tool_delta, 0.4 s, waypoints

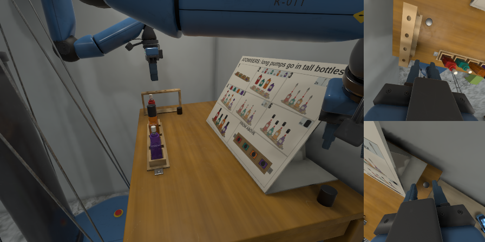R 280 174 263, 30 89 36, 77 0 -64, 41. L -130 123 788, 0 100 0, 26 0 -97, 27. Base. Camera 315, -2 40 92, 100 5 0

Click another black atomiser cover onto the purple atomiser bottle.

R462499574500500500500 L500500574 B500500500
